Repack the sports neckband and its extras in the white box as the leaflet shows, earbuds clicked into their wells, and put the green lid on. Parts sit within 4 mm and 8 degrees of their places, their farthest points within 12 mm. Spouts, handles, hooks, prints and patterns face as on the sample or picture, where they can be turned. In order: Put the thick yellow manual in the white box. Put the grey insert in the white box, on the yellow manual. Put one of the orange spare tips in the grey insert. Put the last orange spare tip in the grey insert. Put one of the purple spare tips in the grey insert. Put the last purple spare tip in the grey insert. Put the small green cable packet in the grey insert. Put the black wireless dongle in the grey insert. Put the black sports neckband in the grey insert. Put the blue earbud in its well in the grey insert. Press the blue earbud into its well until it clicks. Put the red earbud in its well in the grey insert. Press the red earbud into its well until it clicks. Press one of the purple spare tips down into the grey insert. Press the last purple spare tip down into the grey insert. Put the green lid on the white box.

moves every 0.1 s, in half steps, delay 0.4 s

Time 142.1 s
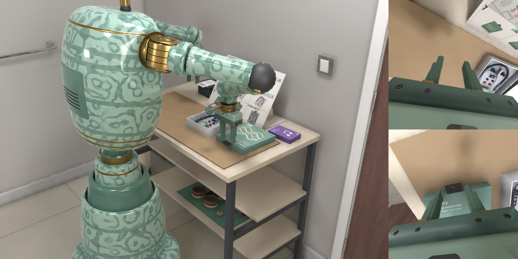C527 R533699616500600500439500579047e552612555 L499677717500600500577500436040e430613740

R496528501500502500500
R498524501
R500528500500500500493
hold
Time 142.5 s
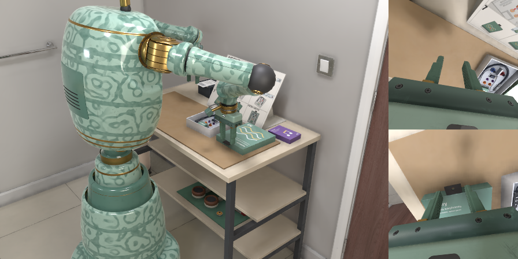C527 R533701616500600500439500579047e552613555 L499677716500600500577500436040e430613740

hold
R501528497497500503493
hold
R501528496496500501493
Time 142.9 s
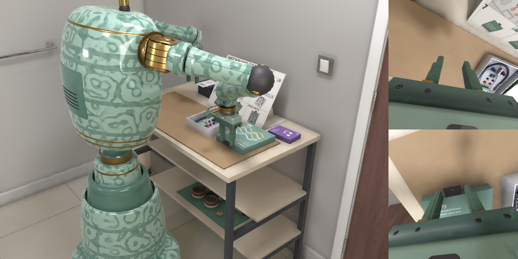C527 R532702616501600501439500580040e551614555 L498677716500600500577500436040e430613739

hold
R501528496497500503493
hold
R502528495497500503493
